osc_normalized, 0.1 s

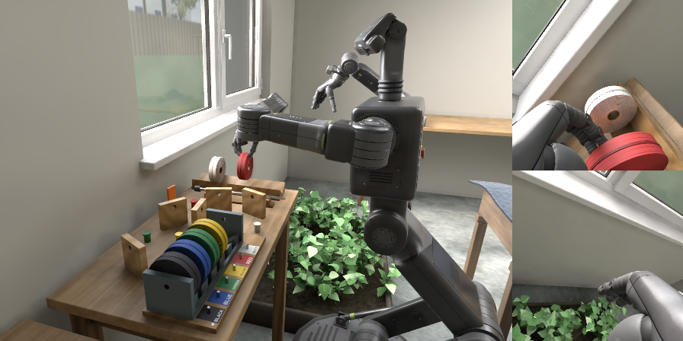R 331 -471 304, -1 0 -100, 91 -42 -1, 96, tips 15 -12 123, 21 106 124, 4 106 125, -13 107 122, -28 104 102. L 525 -89 163, 1 18 -98, -99 -14 -3, 25, tips 15 -26 124, 23 -66 126, 6 -66 126, -10 -41 57, -21 -41 52. Base. Camera -74 1033 534, 42 -85 -33, -90 -45 1

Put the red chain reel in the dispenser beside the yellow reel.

[0.000, 0.000, 0.000, 0.000, 0.000, 0.000, -1.00, 0.000, 0.000, 0.000, 0.000, 0.000, 0.000, 0.000, 0.000, 0.000, 0.000, 0.000, 0.000, 0.000, 0.000, 0.000, -0.040, 0.123, 0.041, 0.001, -0.001, -0.113, 0.77, 0.000, 0.000, 0.000, 0.000, 0.000, 0.000, 0.000, 0.000, 0.000, 0.000, 0.000, 0.000, 0.000, 0.000, 0.000, 0.000, 0.000, 0.000]
